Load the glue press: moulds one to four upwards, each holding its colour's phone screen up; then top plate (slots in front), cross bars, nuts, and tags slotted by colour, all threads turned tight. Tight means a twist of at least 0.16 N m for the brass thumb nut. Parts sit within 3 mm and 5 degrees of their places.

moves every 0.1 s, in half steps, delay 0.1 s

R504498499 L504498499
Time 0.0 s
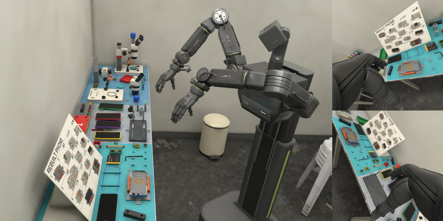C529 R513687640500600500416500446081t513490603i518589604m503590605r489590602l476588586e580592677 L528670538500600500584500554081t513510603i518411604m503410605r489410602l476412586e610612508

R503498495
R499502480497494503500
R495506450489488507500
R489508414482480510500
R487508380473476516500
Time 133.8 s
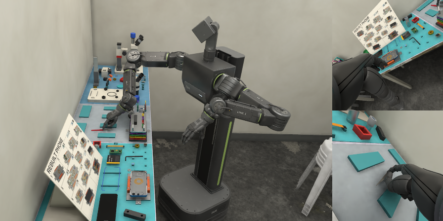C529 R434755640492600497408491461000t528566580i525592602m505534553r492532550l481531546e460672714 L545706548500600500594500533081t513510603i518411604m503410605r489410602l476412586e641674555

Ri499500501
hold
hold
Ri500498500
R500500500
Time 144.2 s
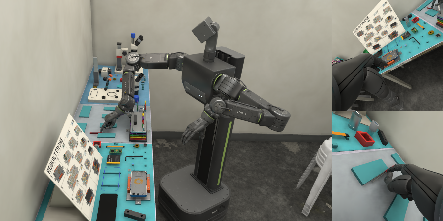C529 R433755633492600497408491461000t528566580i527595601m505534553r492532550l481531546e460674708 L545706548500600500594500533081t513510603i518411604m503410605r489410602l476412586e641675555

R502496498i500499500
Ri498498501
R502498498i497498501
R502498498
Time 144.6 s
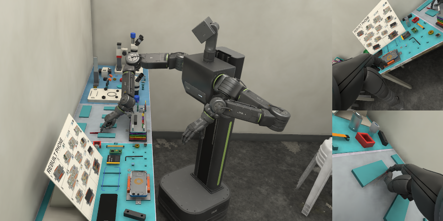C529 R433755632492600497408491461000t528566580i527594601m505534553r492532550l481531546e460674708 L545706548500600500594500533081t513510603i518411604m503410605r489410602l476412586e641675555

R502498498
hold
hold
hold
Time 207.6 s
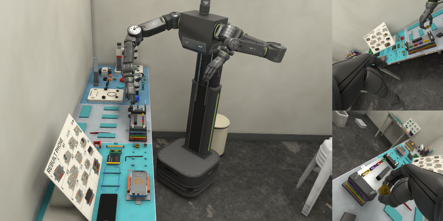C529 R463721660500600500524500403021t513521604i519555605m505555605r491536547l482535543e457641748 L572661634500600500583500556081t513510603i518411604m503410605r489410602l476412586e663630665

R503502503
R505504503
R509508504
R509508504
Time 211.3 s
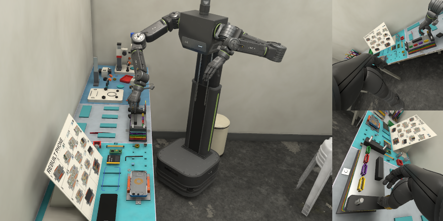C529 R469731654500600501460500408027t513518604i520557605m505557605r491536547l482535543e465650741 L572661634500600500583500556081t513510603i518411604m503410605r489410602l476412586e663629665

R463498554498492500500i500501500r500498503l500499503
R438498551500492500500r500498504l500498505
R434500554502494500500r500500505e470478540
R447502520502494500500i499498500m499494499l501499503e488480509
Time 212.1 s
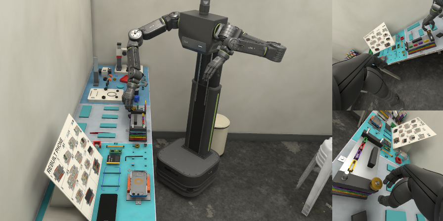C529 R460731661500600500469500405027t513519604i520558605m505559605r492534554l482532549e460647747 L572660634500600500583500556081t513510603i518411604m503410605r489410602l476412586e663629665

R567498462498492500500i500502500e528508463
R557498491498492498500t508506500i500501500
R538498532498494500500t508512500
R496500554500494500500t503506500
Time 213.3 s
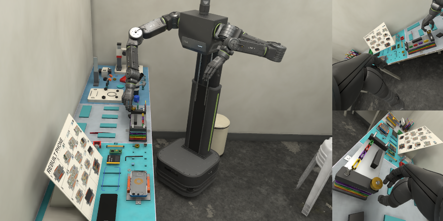C529 R460731660500600500482500402026t513520604i520558605m505559605r492534556l482532550e460644744 L572660634500600500583500556081t513510603i518411604m503410605r489410602l476412586e663629665

R572498473500492500500i500502500
R559498499500492500500t508506500i500501500e508506490
R535498537498492500500t508512500e481500527
R489500552500492500500
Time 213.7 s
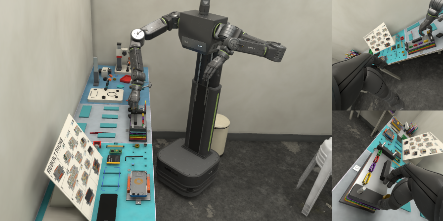C529 R470731656500600500487500401031t511515605i520559605m505559605r492534556l482532550e463645740 L572660635500600500583500556081t513510603i518411604m503410605r489410602l476412586e663629666

R452500540500492498500t500501500
R427498531500494498500
R424498536500494500500
R444500506500494500500m499494498e502486489
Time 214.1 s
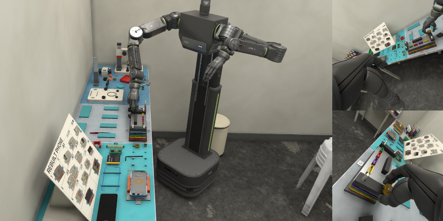C529 R467731662500600500492500400028t514520605i520559605m506563606r492534556l482532550e459642745 L572661634500600500583500556081t513510603i518411604m503410605r489410602l476412586e663630665

R475500463500494500500i498490499m500498499e527514463
R519498449500492500500i499491499e533526458
R552498468500492500500i500498500e521520477
R570498482500492502500i500501500e513510487
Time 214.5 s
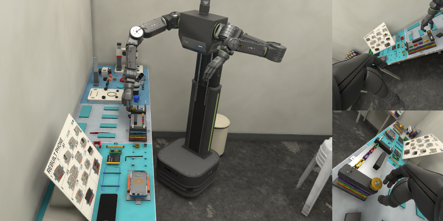C529 R460731659500600500496500400026t513520605i520558605m505559605r492534556l482532550e461642742 L572660634500600500583500556081t513510603i518411604m503410605r489410602l476412586e663630665

R576498483498492500500e516510480
R561498507498492500500t508505500
R530498540498494500500t508512499
R483500551500494500500t503506499
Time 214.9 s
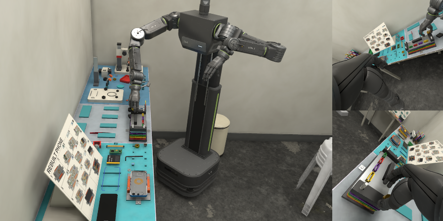C529 R471731657500600500501500400031t511515605i520559605m505559605r492534556l482532550e463644740 L572660634500600500583500556081t513510603i518411604m503410605r489410602l476412586e663630665

R448500532500492498500t500501500e484484518
R425498521500492498500e489494517
R419498522500494500500t499499500e489512531
R444498498500494500500m499494499e505528511
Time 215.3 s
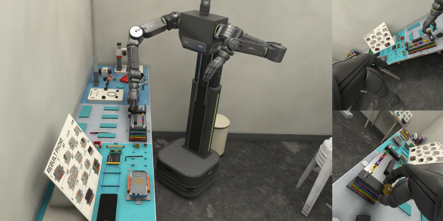C529 R465731663500600500506500400030t514520604i520561605m506564606r492534556l482532550e459642745 L572661634500600500583500556081t513510603i518411604m503410605r489410602l476412586e663630665

R481500461500494500500i498491499
R526500453500492500500m500499500
R558500475500492500500i500499500m500501500
R574498491498492500500
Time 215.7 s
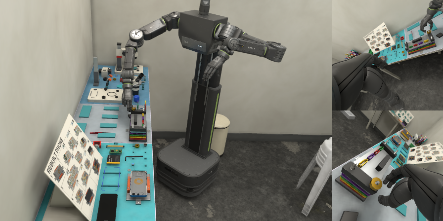C529 R460731659500600500510500400026t513520604i520558605m505558605r492534556l482532550e462647744 L571660634500600500583500556081t513510603i518411604m503410605r489410602l476412586e663629665

R576498493498492500500
R559498515500492500500e498478490
R522498544500494500500t507512500e480476519
R478500548500494500500t502506500e473492537
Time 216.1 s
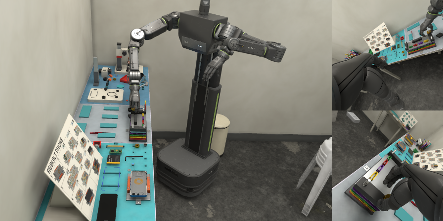C529 R471731658500600500515500401031t512515604i520559605m505559605r492534556l482532550e462644741 L572660634500600500583500556081t513510603i518411604m503410605r489410602l476412586e663630666

R444498525500494500500t500501500e487524534
R425498513500492498500e497542531
R419498514500492498500
R447500493500492500500m499495499
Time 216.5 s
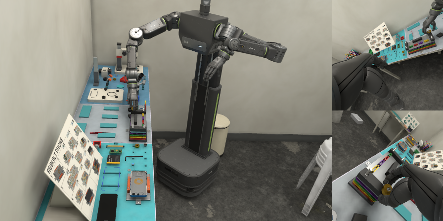C529 R467731662499600500518500402028t513520604i520559605m506563606r492534556l482532550e459646747 L572661634500600500583500556081t513510603i518411604m503410605r489410602l476412586e663629665

R488502458500492500500i498491499m500498500
R515500447i499493499
Ri500499500
R508498490
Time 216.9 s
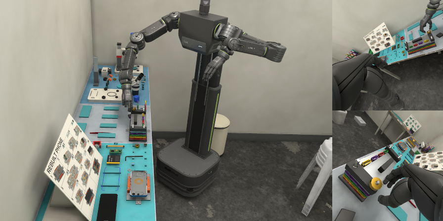C529 R459731657500600500524500403026t513520604i520558605m505559605r492534556l482532550e464652743 L571660634500600500583500556081t513510603i518411604m503410605r489410602l476412586e663630665

hold
hold
R522498514
R548500520
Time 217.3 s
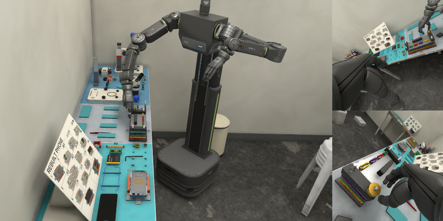C529 R460731656500600500524500403027t513520604i520559605m505559605r492534556l482532550e465652742 L572661634500600500583500556081t513510603i518411604m503410605r489410602l476412586e663630665

R571500513
R575498506e496466482
R553498525t510506500e487464497
R513496548t508512500
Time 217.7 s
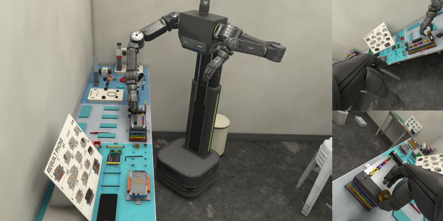C529 R467732658500600500524500403036t505511604i520559605m505559605r492534556l482532550e462648743 L571661634500600500583500556081t513510603i518411604m503410605r489410602l476412586e663630665

R466498540500500500500t502505500
R438498516t499501500
R422500507
R420500510t499499500
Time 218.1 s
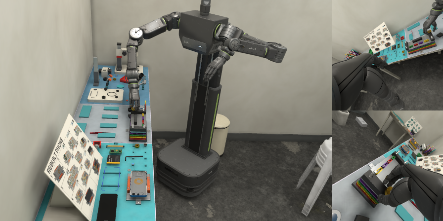C529 R468731663500600500524500403027t514521605i520559605m506562606r492534556l482532550e459646747 L572661634500600500583500556081t513510603i518411604m503410605r489410602l476412586e663630665

R454502486
R498502455i498490499
R542498460
R562498486i500499500e505478476
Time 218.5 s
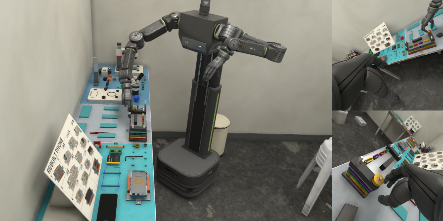C529 R458732661500600500524500403027t513520604i520561606m505559605r492534556l482532550e462651746 L572661634500600500583500556081t513510603i518411604m503410605r489410602l476412586e663630665

R572498502
R575498504i500501500
R551498525t509507500
R513498548t508512499
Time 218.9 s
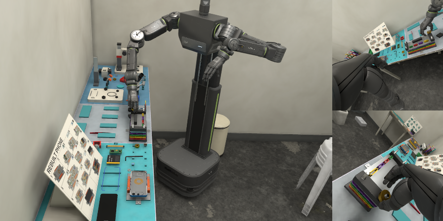C529 R467732658499600500524500403036t505510604i520559605m505559605r492534556l482532550e462647742 L571661634500600500583500556081t513510603i518411604m503410605r489410602l476412586e663630665

R466498540t502505500
R438498516t499501500
R422498507t498499500
R422500509
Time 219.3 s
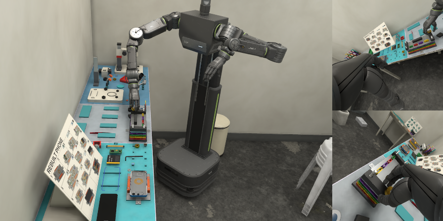C529 R468731663500600500524500403027t514521605i520559605m506562606r492534556l482532550e459645746 L572661634500600500583500556081t513510603i518411604m503410605r489410602l476412586e663630665

R454500486
R498502455i498490499
R540500460e529498455
R563498488i500499500
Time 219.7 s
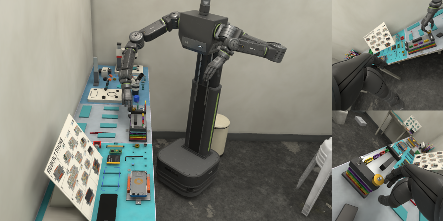C529 R459732660500600500524500403027t513520604i520560605m505559605r492534556l482532550e462651746 L572660634500600500583500556081t513510603i518411604m503410605r489410602l476412586e663630665

R572498502
R575498506t503501500
R551498525t509507500
R513498548t508512500
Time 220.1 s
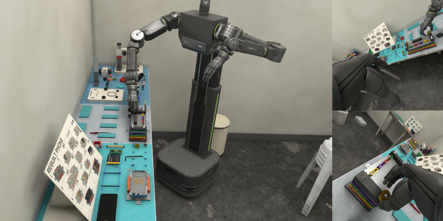C529 R469732658499600500524500403036t507510605i520559605m505559605r492534556l482532550e463646742 L571661634500600500583500556081t513510603i518411604m503410605r489410602l476412586e663629665

R466498540t502505500
R438498516t500501500
R422498507t499499500
R422500509t499499500
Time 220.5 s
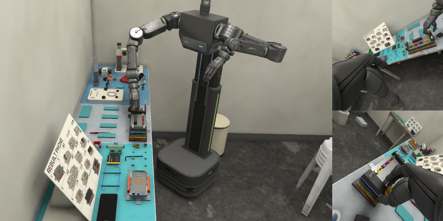C529 R469732663499600500524500403026t514521605i520559605m506560606r492534556l482532550e459645746 L572661634500600500583500556081t513510603i518411604m503410605r489410602l476412586e663629665

R454502486
R498502455i498490499
R540498460e526498453
R563498488i500499500
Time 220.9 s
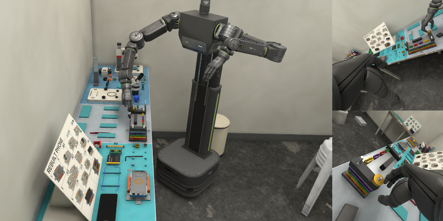C529 R459732660500600500524500403027t513520605i520559605m505559605r492534556l482532550e462651745 L572660634500600500583500556081t513510603i518411604m503410605r489410602l476412586e663629665

R575498504i500501500
R575498506
R553498527t513504501
R517496549t516512501
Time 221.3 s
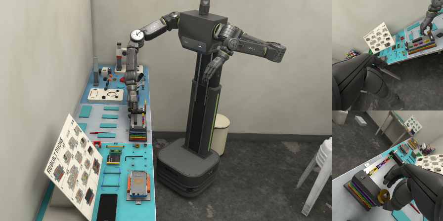C529 R468732658499600500524500403037t500509604i520559605m505559605r492534556l482532550e462646742 L571661634500600500583500556081t513510603i518411604m503410605r489410602l476412586e663629665

R470498540t507508499
R445498510t500502500
R457500491t498499500
R483500489
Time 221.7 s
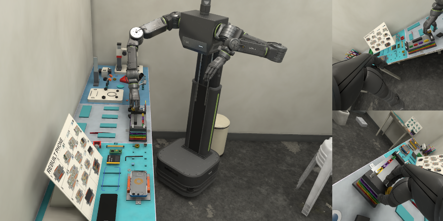C529 R468732663499600499524500403026t515521604i520559605m506561606r492534556l482532550e460645746 L572661634500600500583500556081t513510603i518411604m503410605r489410602l476412586e663629666

R503500493t498499500
Ri500499500
hold
hold
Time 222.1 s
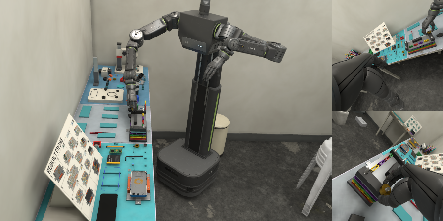C529 R466732661500600500524500403027t513520605i520559605m505559605r492534556l482532550e461647745 L572661634500600500583500556081t513510603i518411604m503410605r489410602l476412586e663629665

hold
Rt500503500i500497500m500497500
Rt500505500i500495500m500495500
Rt500505500i500495500m500495500
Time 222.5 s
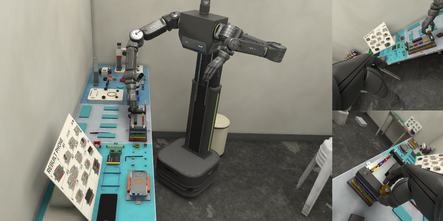C529 R466732661500600500524500403026t512520605i520558605m505558605r492534556l482532550e461647745 L572661634500600500583500556081t513510603i518411604m503410605r489410602l476412586e663629665

Rt500500499i500495500m500500499
Rt501507498i500497499m500496498
Rt502518494i499492497m499491496r500500498l500501499
Rt503528490i498488495m499486495l501500498
Rt502522493i499491497m500490496r500500497l501500498
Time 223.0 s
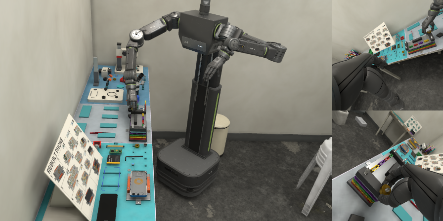C529 R466732661500600500524500403020t513522604i520554605m505556605r492534555l482533549e461647745 L572661634500600500583500556081t513510603i518411604m503410605r489410602l476412586e663629665

Rt500520494l501500498
Rr500500498l501500498
Rt500522492i498490497m499489496r500500498
Rt501525490i498488496m499488495r500500498l500500498
R501496504500502500500t501528489i498487495m499487494r500500498l500500498
R500498502500514500500r500500498
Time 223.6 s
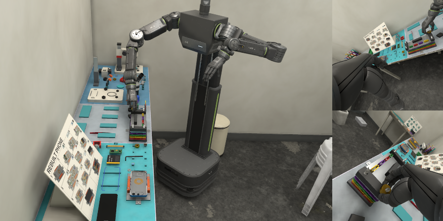C529 R466732661500600500524500403019t514523604i520554605m505556605r492534551l483533546e461647745 L572661634500600500583500556081t513510603i518411604m503410605r489410602l476412586e663629665

R500498500500526500500m500486494r500500498l500501498
R500498502500536500500i498487496m500487495r500501498e503452469
R502496502500538500500
R502498502500538500500
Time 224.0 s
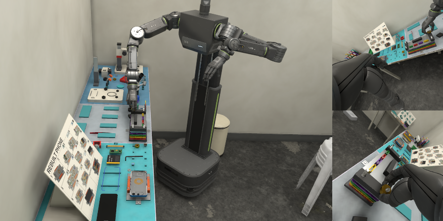C529 R466732661500600500508500400018t512523604i521553605m505556605r492534548l482534543e461642742 L572661634500600500583500556081t513510603i518411604m503410605r489410602l476412586e663629665

R500498502500540500500
R498498502500540500500t504520494i498494498m500489496r500501499l500501499
R496496501498542500500t505519494
R496498501498540500500t507522493i498493498m499487495
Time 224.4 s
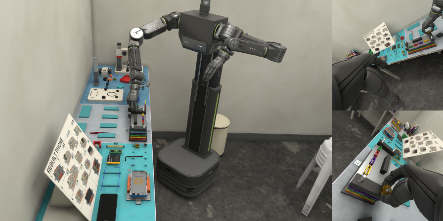C529 R466732661500600501484501401018t509523604i520551605m506556605r492535548l482534543e460644744 L572661634500600500583500556081t513510603i518411604m503410605r489410602l476412586e663629665

R496498501498540500500t508525491i498492497m498486494r499501499
R496498501500540500500t509528489i498491496m498485493
R497498503500542500500e511516493
R495498503500542500500
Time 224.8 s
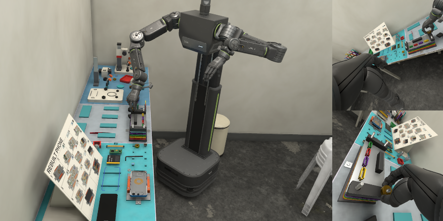C529 R466732660500600500461500408018t508523604i520551604m505556605r491536547l482535542e461650746 L572661634500600500583500556081t513510603i518411604m503410605r489410602l476412586e663629665

R495496503500540500500t510527489
R495496503500532500500
R495498503500524502500
R495498505500518502500t512528488m499484493
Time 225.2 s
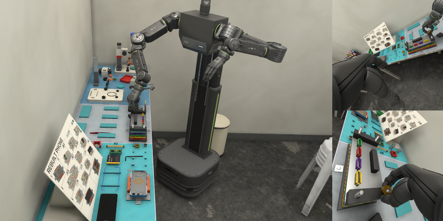C529 R467732660501600500444500417017t508524604i520550604m505557605r491536547l482535542e463652745 L572661634500600500583500556081t513510603i518411604m503410605r489410602l476412586e663629665

R495498505500516500500
R495498505500514500500
R495498503500514500500
R495498503500514500500
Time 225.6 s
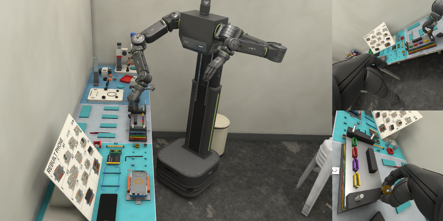C529 R466732660500600500435500424017t509524604i520551604m506557605r491536547l482535542e464653744 L572661634500600500583500556081t513510603i518411604m503410605r489410602l476412586e663629665

R495498505500516500500t513528488i498492497
R495498505500516500500
R498498502500498500500
hold
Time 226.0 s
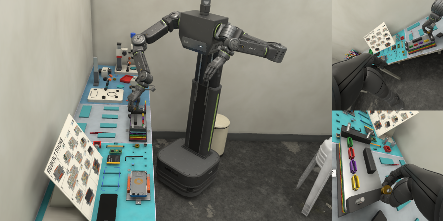C529 R467732659500600499430500429013t516527603i519550604m506557605r491536547l482535542e465654744 L572661634500600500583500556081t513510603i518411604m503410605r489410602l476412586e663629665

Rt496520491i499491497m499484494
Rt494508497
Ri499491497m499486494
R501496506500500500500t494509497i499490497
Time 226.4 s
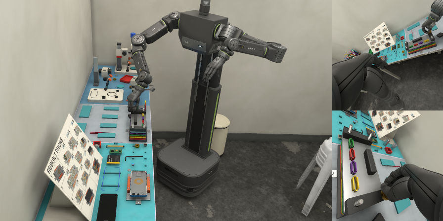C529 R466732659500600499433499426000t522543598i519548604m506553605r491536547l482535542e465654744 L572661634500600500583500556081t513510603i518411604m503410605r489410602l476412586e663629665

Rt494509496m499485494
R501498506t494510495i499489496m499485493
Rt495511494i499488495m499484493
Rt497511495
